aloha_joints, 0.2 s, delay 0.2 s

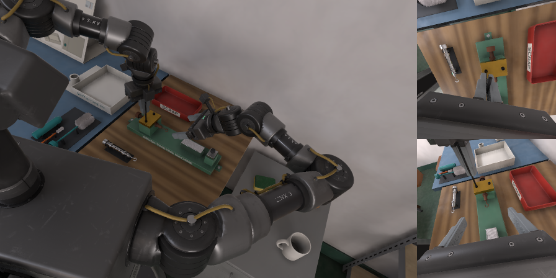R joints 79 55 -79 119 -45 5 -100, 506 -150 127, 21 74 -64, 96 -28 0, 92. L joints 115 -3 -113 85 -68 27 -132, 528 2 139, 0 0 -100, 77 -64 0, 5. Torso joints 649. Base. Camera -79 -260 790, 64 2 -76, 21 -96 16
[2.004, -0.050, -1.976, 1.480, -1.185, 0.466, -2.301, 0.04, 1.387, 0.956, -1.387, 2.084, -0.791, 0.079, -1.737, 0.84, 0.649, 0.000, 0.000, 0.000]

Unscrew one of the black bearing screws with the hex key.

[1.981, -0.041, -1.933, 1.490, -1.232, 0.441, -1.447, 0.00, 1.387, 0.956, -1.387, 2.083, -0.791, 0.081, -1.738, 0.84, 0.648, 0.000, 0.000, 0.000]
